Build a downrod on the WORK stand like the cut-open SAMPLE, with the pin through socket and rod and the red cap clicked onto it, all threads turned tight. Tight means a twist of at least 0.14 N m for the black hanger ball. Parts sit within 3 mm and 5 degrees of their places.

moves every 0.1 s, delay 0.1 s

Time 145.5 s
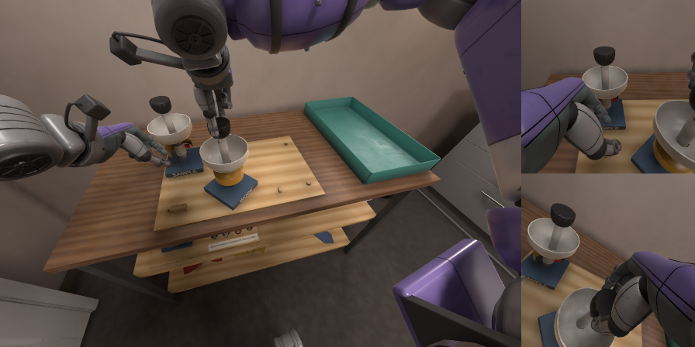C547 R476552337500600500487500599041t519518624i523573625m506575625r490543556e554494313 L445567326546585526549500413016t515475624i515431626m507456574r490460566e386535234 E476547

Rt497500500i501500500m500501500
Rt496499500i500501500m500502500
R500501500500500500500t498499500i500502500m500503500
Rt499498500i500502500m500503500
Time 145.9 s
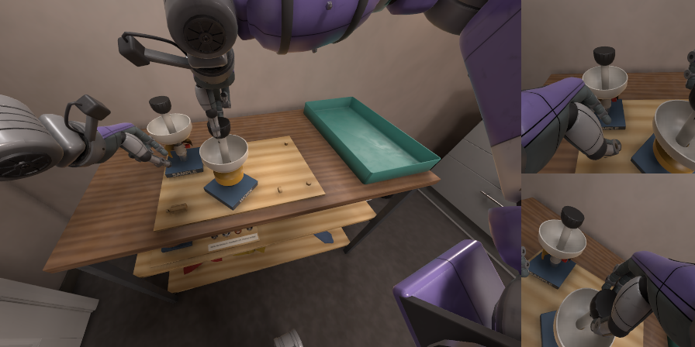C547 R476552337500600500480500598045t517516625i524575625m505577625r490543556e557495314 L445567326546585526549500413016t515475624i515431626m507456574r490460566e386535234 E476547

Rt499495500i500506500m501506500r500499502
Rt499491500i500510500m501509500r500499505
Rt499493500m501506500r500499505
Rt499497500i500505500r500499506
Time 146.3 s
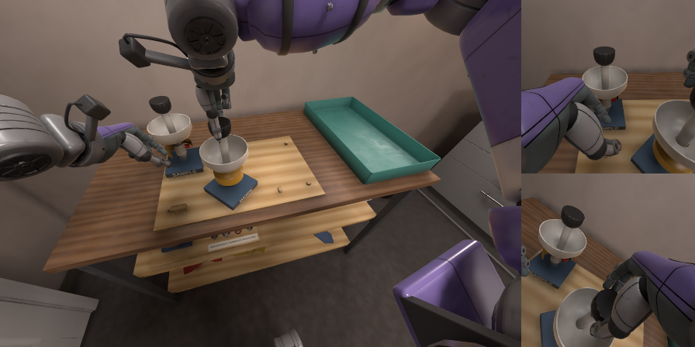C547 R476552337500600500479500598059t516510625i524582626m506585625r490542559e557495314 L445567326546585526549500413016t515475624i515431626m507456574r490460566e386535234 E476547

Rr500499505
Rr500499504
Rr500499503
Rt500502500i500498500m500497500
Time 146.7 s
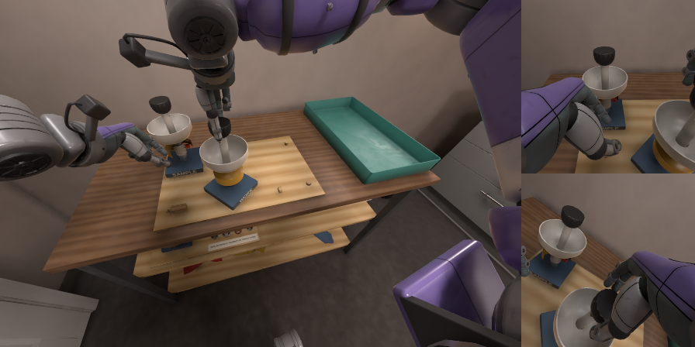C547 R476552337500600500479500598062t515508625i524585626m507586625r490540565e557495314 L445567326546585526549500413016t515475624i515431626m507456574r490460566e386535234 E476547

R502499499t500508500i500492500m500492500
R504498499500501501500t500504500i500498500m500498500
R503499499500500501500t501521497i499490499m499490498r500501498
Rt500502500i500497500m500496500r501500500
Rt499502500i500495500m500495500
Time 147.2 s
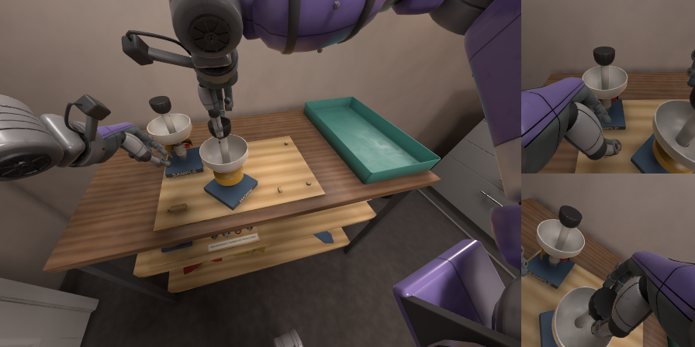C547 R477552337499600500480500598049t516516625i524580625m506580625r490540566e558495314 L445566326546585526549500413016t515475624i515431626m507456574r490460566e386535234 E476547

R500500500t500514497i500492499m500493499r500500499
Rt503535490i499484497m500486496r500500497
Rt504542485i498481496m499483494
R500500500500496500500t503534490i498484497m500485496r500500497
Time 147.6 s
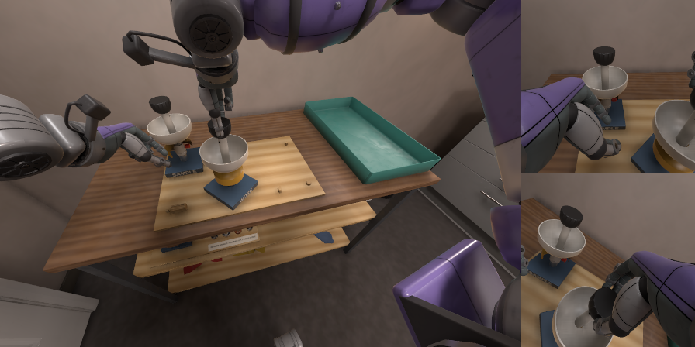C547 R477552337500600500479500598043t515519624i524577625m506577625r490540564e558495314 L445567326546585526549500413016t515475624i515431626m507456574r490460566e386535234 E476547

R500500500500492500500t502525494i498487498m500488497
Rt500508499i500495500m501496500r500500501
Rt500499500i500501500m500501500
Rt500499500i500501500m500501500
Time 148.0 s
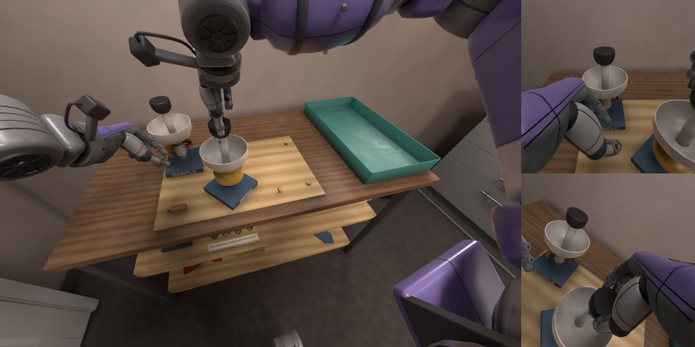C547 R477552337500600500472500596043t515519624i524577626m506577625r490540562e560496314 L445566326546585526549500413016t515475624i515431626m507456574r490460566e386535234 E476547

R500500500500499500500t500498500i500502500m500502500
R500500500t500498500i500502500m500502500
R500500500500500500500t500494500i500506500m500506500
Rt500492500i500506500m500507500r500500501
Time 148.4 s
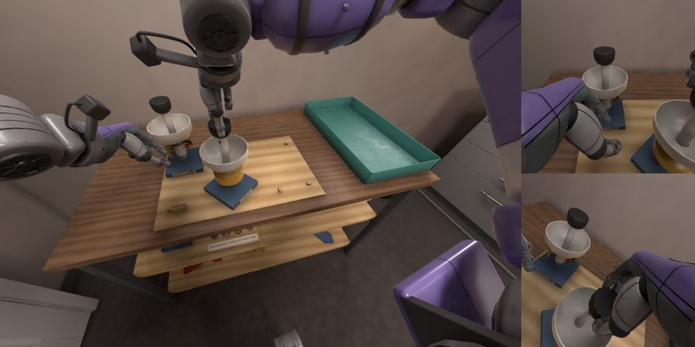C547 R477552337499600500472500596048t515516624i524579626m506579625r490540563e560496314 L445567326546585526549500413016t515475624i515431626m507456574r490460566e386535234 E476547

Rm500505500r500500502
hold
hold
Rr500500501
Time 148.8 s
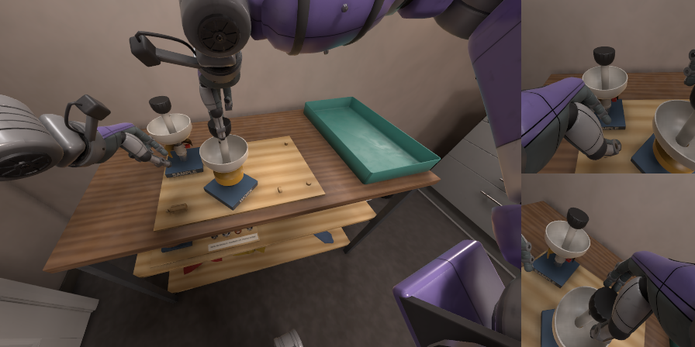C547 R477552337500600500472500596062t515509624i524585626m506586625r490540565e560496314 L445567326546585526549500413016t515475624i515431626m507456574r490460566e386535234 E476547

hold
R500498500t500497500i499502500m500502500
R500488500t500492500i499508500m500508500
R502478500t500491500i500509500m500508500e504499499
R510476499498500504500e516504498
R519480498497500508500e532513498
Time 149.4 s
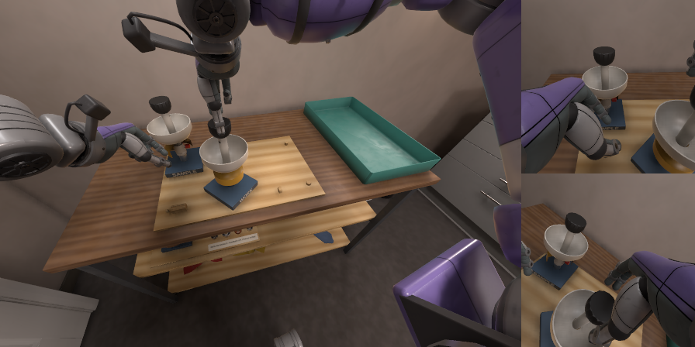C547 R477547337499600500472500596075t515502625i524592626m506592625r490540566e561495313 L445567326546585526549500413016t515475624i515431626m507456574r490460566e386535234 E476547

R529484498497500512500m500501500e544520495
R536487498496500514500
R539489497495500515500
R539490497495500516500
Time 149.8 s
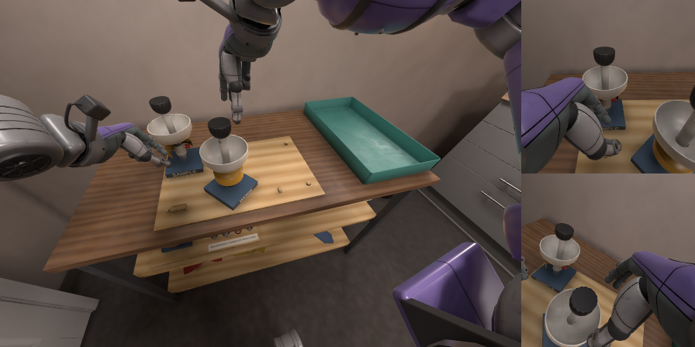C547 R488540336484599496472500596080t515499624i524594626m506594625r490540566e578503311 L445567326546585526549500413016t515475624i515431626m507456574r490460566e386535234 E476547

R537490497495500515500
R535491497495500514500
R522494498497500509500
hold
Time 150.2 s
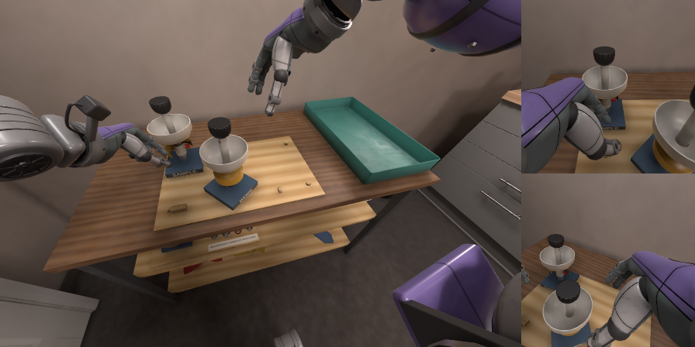C547 R503535334462592489472500596080t515499624i524594626m506594625r490540566e599513300 L445567326546585526549500413016t515475624i515431626m507456574r490460566e386535234 E476547

R500500500
hold
R500500500
hold
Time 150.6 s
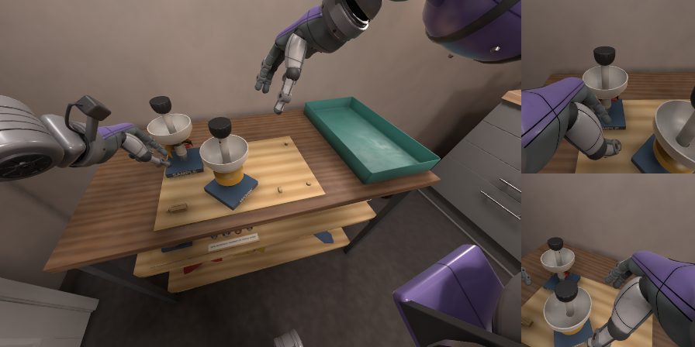C547 R505535334459591488472500596080t515499624i524594626m506594625r490540566e602515298 L445567326546585526549500413016t515475624i515431626m507456574r490460566e386535234 E476547

hold
hold
hold
hold
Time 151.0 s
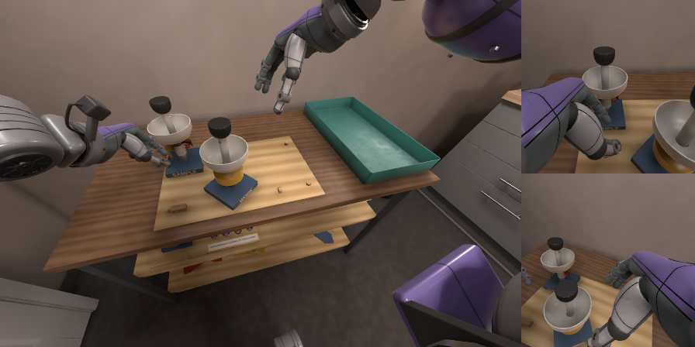C547 R505535334460591488472500596080t515499624i524594626m506594625r490540566e601515298 L445567326546585526549500413016t515475624i515431626m507456574r490460566e386535234 E476547

hold
hold
hold
hold
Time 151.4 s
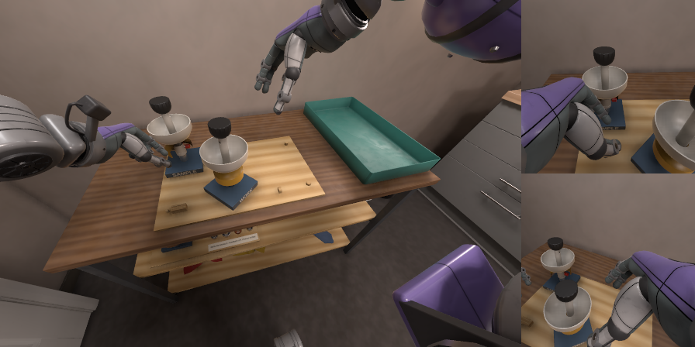C547 R505535334460591488472500596080t515499624i524594626m506594625r490540566e601515298 L445567326546585526549500413016t515475624i515431626m507456574r490460566e386535234 E476547

done
